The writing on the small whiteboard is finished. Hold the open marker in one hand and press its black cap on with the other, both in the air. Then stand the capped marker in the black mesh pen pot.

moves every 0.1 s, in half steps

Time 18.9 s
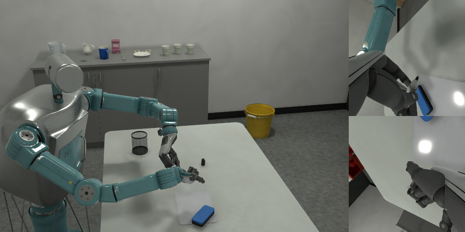C524 R521707593549471582510595528000t555600578i522549564m505549565e422708543 L499713591548583474549499587005t514467624i516438625m507455563e464685688

Ri500501496m500501495 Lt501502500i500499500
Ri501501496m500501495 Lt501502500i500498500
Ri501501496m500501495 Lt500503500i500498500
Rt503499500i501501496m500501495 Lt500504500i500496500
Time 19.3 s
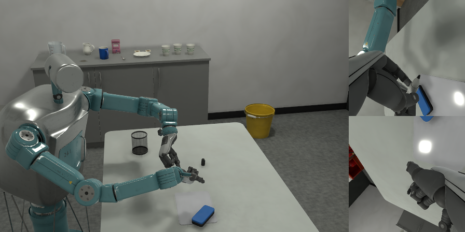C524 R521707593549471582510595528000t555600578i523548561m505548561e422708543 L499713591548583474549499587009t515469624i516435625m507455563e464685688

Rt506498501
R500500500t508497501i500501497m500501496 Li500497499
Rt507497501
Ri500501497m500501496 L500498502t500503500i500498499m500500502
